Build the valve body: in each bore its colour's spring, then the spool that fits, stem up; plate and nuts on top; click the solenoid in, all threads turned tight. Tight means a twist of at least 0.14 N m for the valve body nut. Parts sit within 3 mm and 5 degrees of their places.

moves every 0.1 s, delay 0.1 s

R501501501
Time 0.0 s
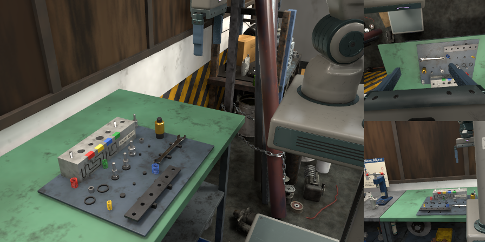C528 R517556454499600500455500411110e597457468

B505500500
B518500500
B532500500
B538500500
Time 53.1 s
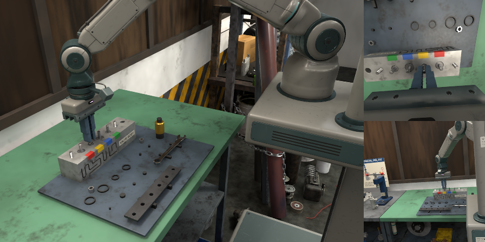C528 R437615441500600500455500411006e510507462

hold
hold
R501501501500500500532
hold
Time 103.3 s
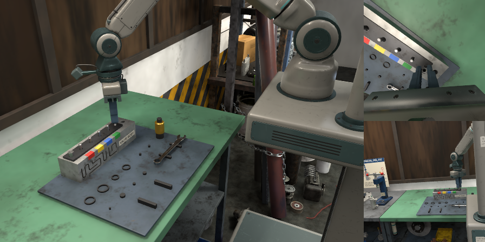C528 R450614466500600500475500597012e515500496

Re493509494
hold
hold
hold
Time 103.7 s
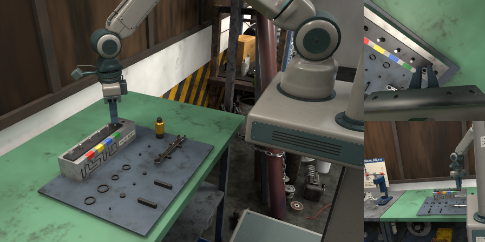C528 R450614466500600500475500597012e515501497

R502504501500523500500
R502504501500547500500
R502504501500557499500
R502504501501558499500
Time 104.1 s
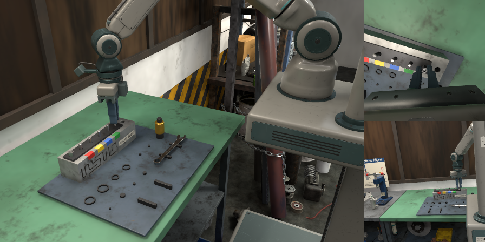C528 R450614466500600499517501599012e515500494

R502504501501558499500
R502504501501558499500
R502504501501558499500
R502504501501558499500
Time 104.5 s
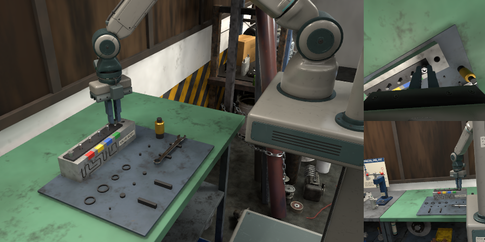C528 R450614466500600500584500554012e515497486

R502504501500558499500
R502504501500558499500e495505466
R501504501501558499500
R501504502501558499500
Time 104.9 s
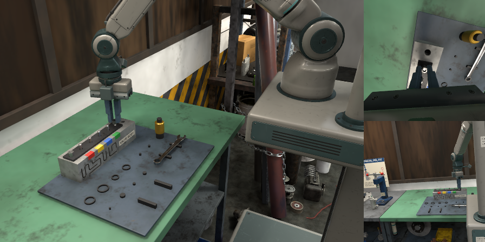C528 R450614466500600499596500474012e516496477

R501504502501558499500
R501504502501558500500
R501504501501559500500
R501504501500559500500
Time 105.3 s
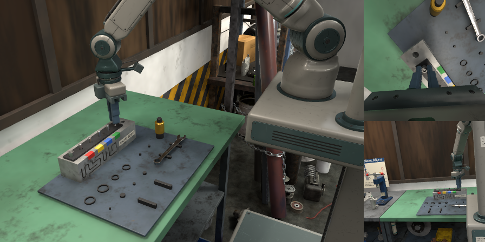C528 R450614465500600500545500411012e516496468

R501504502500558500500
R501504502501558499500
R501504502501558499500
R501504502501558500500e498515467
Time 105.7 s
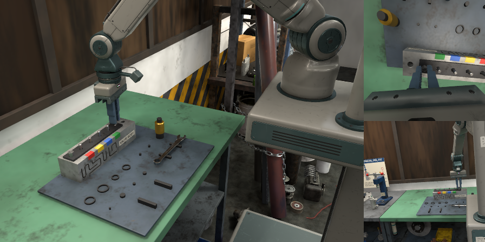C528 R450614465500600500463500407012e516497460

R501504502501558500500e499516466
R501504502501558500500e499517468
R501504502501558500500e499518470
R501503502501558500500e499518470
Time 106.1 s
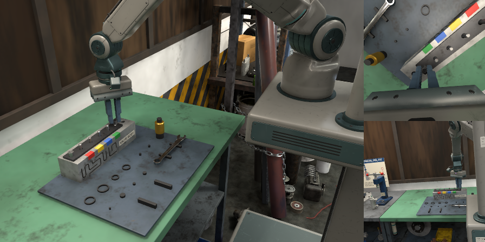C528 R450614465500600499403500475012e517501449

R501503502501559500500
R501503502501559500500
R501503502501558500500
R501503502501558500500
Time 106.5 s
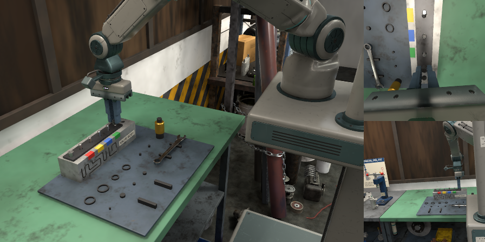C528 R450615465500600499417500555012e517505441

R501503502501558500500
R501503502501558500500e500524474
R501503502501558500500
R501503502501554500500
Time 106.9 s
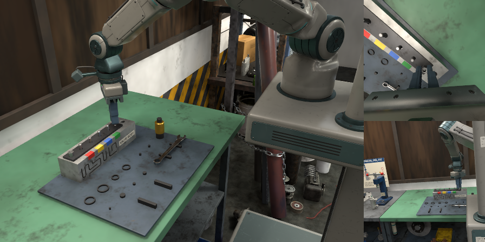C528 R450615465500600499475501597012e518509436

R501503502500535500500
R501503502500514500500
hold
hold
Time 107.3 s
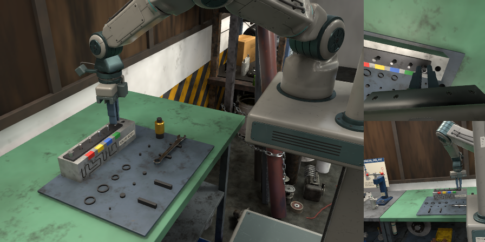C528 R450615465500600499516501599012e518512432

R501503502501500499510
hold
R501503502500500500500
hold
